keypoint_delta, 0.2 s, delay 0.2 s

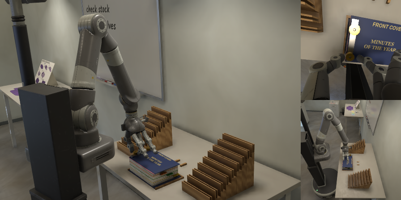R -122 748 1649, 3 100 -5, 64 -6 -77, 35, tips 0 -30 176, 30 123 159, 0 28 178, -30 124 157. Base. Camera 861, -2 28 96, 100 6 0

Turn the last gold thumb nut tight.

R498500496485500470525500553t500499499i500503497m500499500r500499501 B500500500
